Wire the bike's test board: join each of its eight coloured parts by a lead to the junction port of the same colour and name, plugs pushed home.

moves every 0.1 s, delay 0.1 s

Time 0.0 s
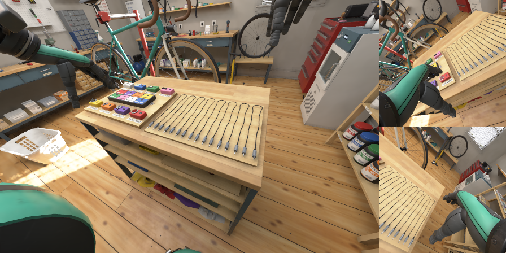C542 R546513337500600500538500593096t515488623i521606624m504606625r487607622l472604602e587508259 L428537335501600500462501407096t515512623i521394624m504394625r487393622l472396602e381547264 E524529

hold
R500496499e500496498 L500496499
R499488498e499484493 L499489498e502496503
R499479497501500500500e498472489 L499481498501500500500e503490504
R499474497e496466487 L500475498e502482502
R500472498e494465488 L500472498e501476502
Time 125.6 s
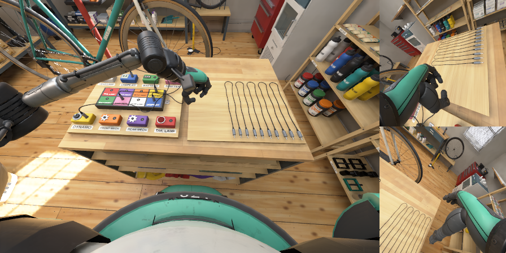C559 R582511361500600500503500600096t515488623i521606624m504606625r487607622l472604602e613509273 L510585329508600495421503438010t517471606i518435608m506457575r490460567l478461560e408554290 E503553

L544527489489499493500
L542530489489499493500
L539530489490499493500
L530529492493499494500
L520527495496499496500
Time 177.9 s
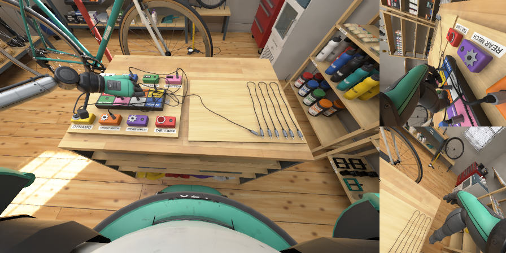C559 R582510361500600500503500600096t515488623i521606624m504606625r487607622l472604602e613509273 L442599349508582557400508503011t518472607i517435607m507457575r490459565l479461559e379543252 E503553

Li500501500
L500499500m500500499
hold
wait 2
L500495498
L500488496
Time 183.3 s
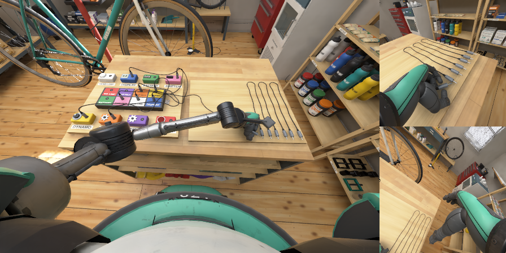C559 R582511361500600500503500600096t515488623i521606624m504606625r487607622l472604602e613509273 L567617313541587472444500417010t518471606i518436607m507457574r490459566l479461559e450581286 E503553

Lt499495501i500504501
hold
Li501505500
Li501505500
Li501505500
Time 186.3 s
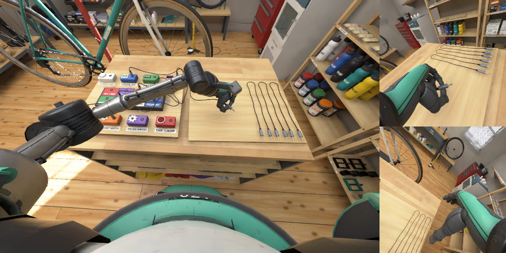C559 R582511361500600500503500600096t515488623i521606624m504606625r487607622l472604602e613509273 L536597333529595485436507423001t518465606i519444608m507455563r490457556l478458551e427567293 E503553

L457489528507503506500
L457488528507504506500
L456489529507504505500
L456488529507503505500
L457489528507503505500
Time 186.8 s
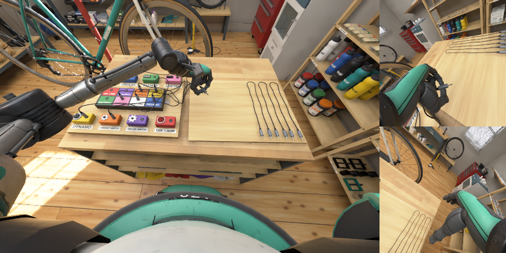C559 R582510361500600500503500600096t515488623i521606624m504606625r487607622l472604602e613509273 L512590349518598496431510429001t518465606i519444608m507455563r490457556l478458551e413559291 E503553

L457488528507504505500
L457489528507504506500
L457489529507503506500
L457489529507503505500e488488495
L456489527507503505500
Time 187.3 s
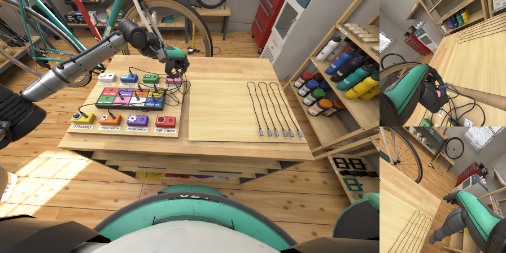C559 R582511361500600500503500600096t515488623i521606624m504606625r487607622l472604602e613509273 L488584364509599508425512435001t518465606i519444608m507455563r490457556l478458551e405553287 E503553

L455489525508503505500t501493497i501507496
L454492520508504505500i501506497
L451496513507504506500
L448498507507503506500
L447500503507503505500
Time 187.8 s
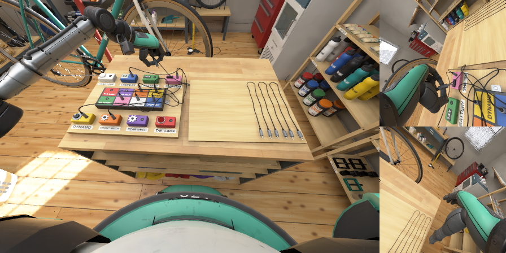C559 R582511361500600500503500600096t515488623i521606624m504606625r487607622l472604602e613509273 L462580376500598521420513442001t518465606i519444608m507455563r490457556l478458551e398549283 E503553

L447500502507504505500
L446500502507504505500e482493480
L447500502507503505500
L447501502507503505500
L447501503507504505500
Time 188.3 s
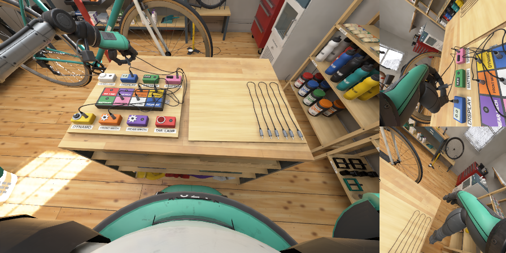C559 R583511361500600500503500600096t515488623i521606624m504606625r487607622l472604602e613509273 L432579377492593535415512449001t518465606i519444608m507455563r490457556l478458551e388546272 E503553

L446501503507504505500
L450505507507503506500
L456511514507503506500
L463518521507504505500
L470524528507504505500
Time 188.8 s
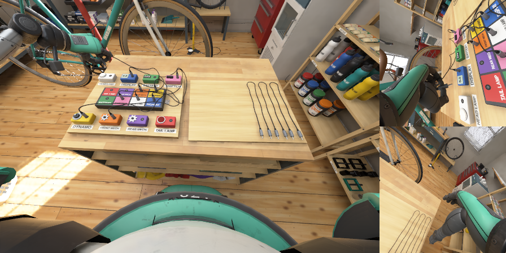C559 R582510361500600500503500600096t515488623i521606624m504606625r487607622l472604602e614509273 L405582381486587547411510456001t518465606i519444608m507455563r490457556l478458551e385547267 E503553

L479528525505503505500i501507496
L488526517504501503500t502492496i502508495
L494520508t502490496i502509495
L498513502501500501500t502491496i502508495
L500506500t501494498i501506497m500500499
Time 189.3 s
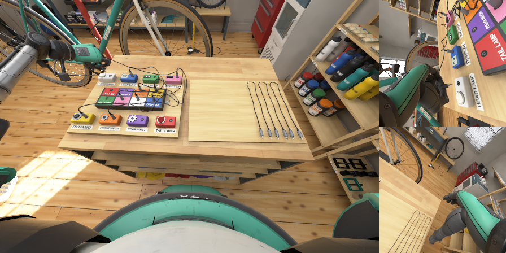C559 R583511361500600500503500600096t515488623i521606624m504606625r487607622l472604602e613509273 L394595391484582555409508461001t518465606i519444608m507455563r490457556l478458551e394553276 E503553

hold
hold
Lt501494497
hold
hold
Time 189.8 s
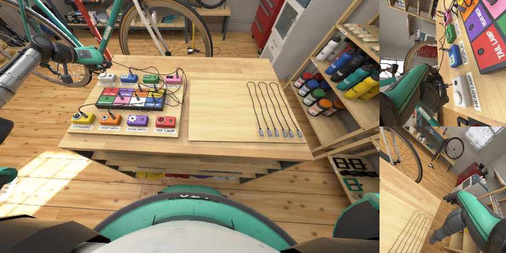C559 R582511361500600500503500600096t515488623i521606624m504606625r487607622l472604602e613509273 L394597391483582555408508461001t518465606i520444608m507455562r490457556l478458551e394553277 E503553

L501504501e501498502
L503508503i500506497
L503508505t501495498
L503508506i500505497
L502507506
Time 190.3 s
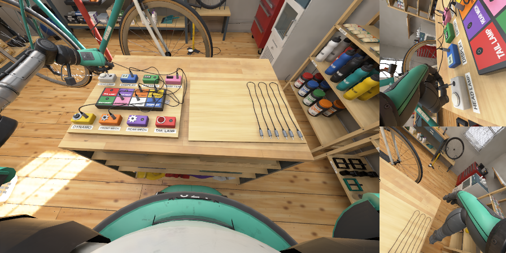C559 R582511361500600500503500600096t515488623i521606624m504606625r487607622l472604602e613509273 L395600393483582555408508461001t518465606i519444608m507455562r490457556l478458551e396554278 E503553

L501505505
L501503502
L501501497
L501499494
L502499493t501494497i501506497
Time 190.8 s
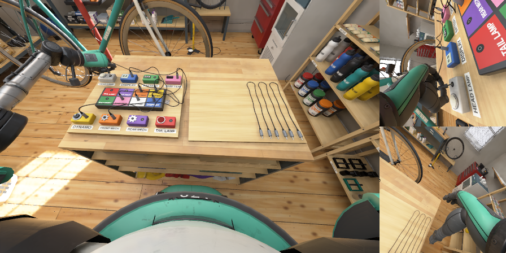C559 R582511361500600500503500600096t515488623i521606624m504606625r487607622l472604602e613509273 L395602394483582555408508461001t518465606i519444608m507455562r490457556l478458551e398554280 E503553

L503499493i501505497
L504500493t501493497i501506497
L503502494t501492496i502508496
L501502496t501491496i502509495
L500503498t501489495i502511494
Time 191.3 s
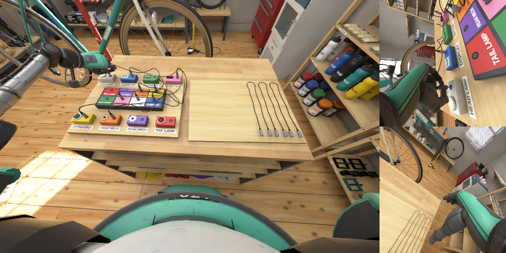C559 R583511361500600500503500600096t515488623i521606624m504606625r487607622l472604602e613509273 L397602391483582555408508461001t517465606i519444608m507455562r490457556l478458551e394555276 E503553

Lt502488494i502512493
hold
hold
hold
Lt502486492i503514491m500500501
Lt504478486i505521484r500500501l500500501
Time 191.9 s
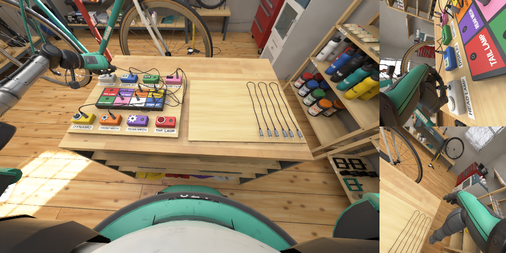C559 R582511361500600500503500600096t515488623i521606624m504606625r487607622l472604602e613509273 L397602391483582555408508461001t517465606i518444609m507455562r490457556l478458551e394555276 E503553

L499501500t505474483i506524481
L498501499t505474482i506524480
Li506525480r500499500l501500499
L499502499
L498503499t505474481
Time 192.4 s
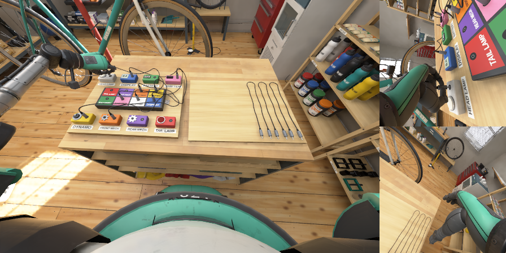C559 R582511361500600500503500600096t515488623i521606624m504606625r487607622l472604602e613509273 L396602391483582555408508461000t517465607i518443609m507455563r490457556l478458552e394555275 E503553

L498504499
L498505499
L498506499
L498507499
L497508498
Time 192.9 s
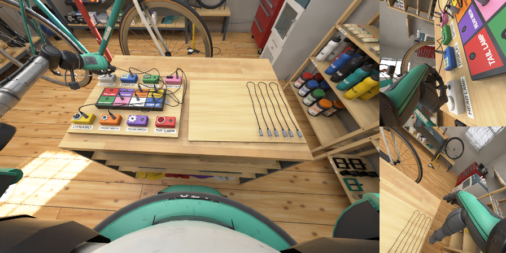C559 R582511361500600500503500600096t515488623i521606624m504606625r487607622l472604602e613509273 L396602391484581556408508461000t517464607i518443609m507455563r490457556l479458551e394555275 E503553

L497506499
hold
hold
hold
L496506499
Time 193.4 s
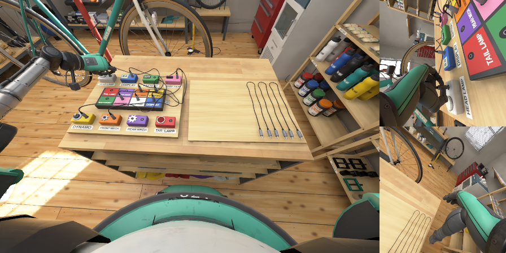C559 R582511361500600500503500600096t515488623i521606624m504606625r487607622l472604602e613509273 L396603391484581556408509461000t517464607i518443609m507455563r490457556l479458551e394556275 E503553

L496507499
L496509499
L496510498
L497511498i507527478r499500499
L497511498
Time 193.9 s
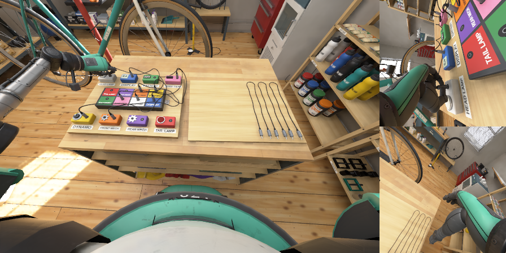C559 R582511361500600500503500600096t515488623i521606624m504606625r487607622l472604602e613509273 L396604391484581556409509461000t516463606i518442610m507455563r490457556l479458551e394556276 E503553

L497512498
L497513498
L497513498
hold
hold
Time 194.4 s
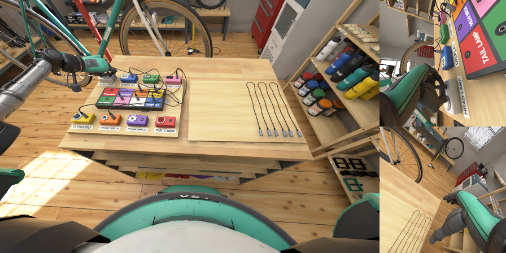C559 R582511361500600500503500600096t515488623i521606624m504606625r487607622l472604602e613509273 L396605391484581556408509461000t515463606i518442610m507455563r489457556l478458551e394557276 E503553

hold
L498507499i507527478l499500500
L499505500t505480487i506523483m500501502r500501502l500501501
L500504501t503492496i502509492m500503504r500502504l501501503
L500502501t502504500i500496497m500501509r501502508l501502507
L500500501t502508502i499493498m500501507r500501505l501501505
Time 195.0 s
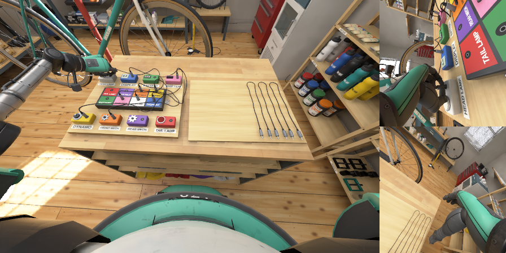C559 R582511361500600500503500600096t515488623i521606624m504606625r487607622l472604602e613509273 L396605391483581556408508461000t516464606i518442609m507457564r490458558l478459553e395556276 E503553

L500496500t502509502i499492499m499500507r500501504
L500490500t500505500i499495500m499500505r500500504l500500502
L500485500t500501499i500499500m499499506
L500485499l500500502
L500488498m500499502r500500501
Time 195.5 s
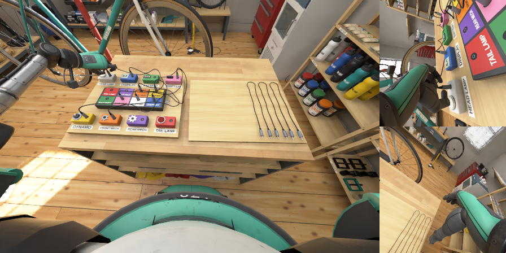C559 R582511361500600500503500600096t515488623i521606624m504606625r487607622l472604602e613509273 L397600390483582555408508461011t518471606i517435608m506457574r490459566l478460558e393555275 E503553

L500493498
Ll501501501
hold
hold
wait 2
L501494498
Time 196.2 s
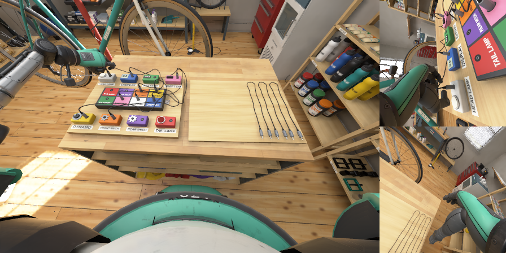C559 R582511361500600500503500600096t515488623i521606624m504606625r487607622l472604602e613509273 L396598390483582555408508461011t518471606i518435608m506456575r490460566l479461560e392554274 E503553

L501488496
L503479492e489489491
L506472488e486486488
L516474484497500498500e487487487
L527482481494499497500
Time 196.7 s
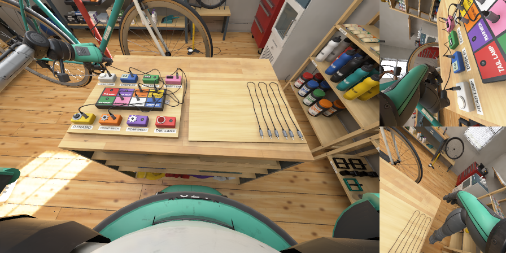C559 R582511361500600500503500600096t515488623i521606624m504606625r487607622l472604602e613509273 L398590387483582555408508461011t518471606i518435608m506456575r490460566l479461560e388550270 E503553

L538491478492499496500
L544496476491499496500
L547498475490498495500
L547498476489498495500
L547499475489498495500
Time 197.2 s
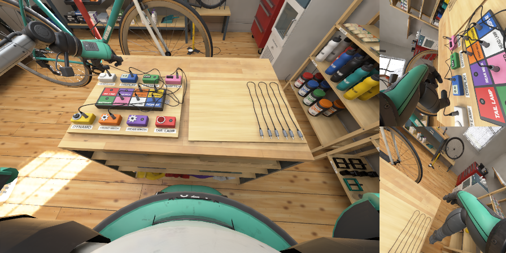C559 R582511361500600500503500600096t515488623i521606624m504606625r487607622l472604602e613509273 L419584375488590543410508457011t518471606i518435608m506456575r490460566l479461560e384546265 E503553

L547498476490498495500
L547498476490498495500e502498505
L547498476490499495500
L546498475490499495500
L546499475490498495500
